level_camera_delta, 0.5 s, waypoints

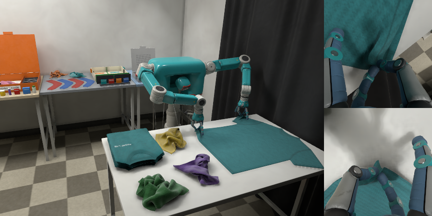R 270 781 1497, 1 100 0, 93 -1 37, 0, tips 0 -7 121, 75 0 122, 0 6 121, -75 0 122. L 672 783 1777, -1 100 0, -94 0 -35, 0, tips 0 6 121, 75 0 122, 0 -6 120, -76 0 122. Base. Camera 1615, 1 39 92, 100 -3 0

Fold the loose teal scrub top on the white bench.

R493499505500499500499t500519486i500500500m500472477r500500500 L493499505t500482487i500500500m500526479r501500501 B500500500
